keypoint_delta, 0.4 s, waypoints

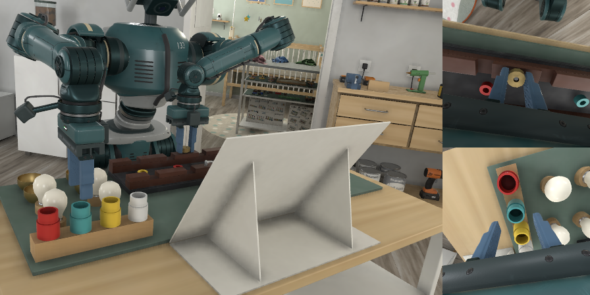R -219 312 696, 0 100 0, -57 0 82, 54. L -66 373 1155, 0 100 0, 86 0 52, 25. Base. Camera 444, 3 30 95, 100 -10 0

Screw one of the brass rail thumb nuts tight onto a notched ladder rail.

R500500500501500500501500500 L501500499493500464506500536 B500500500
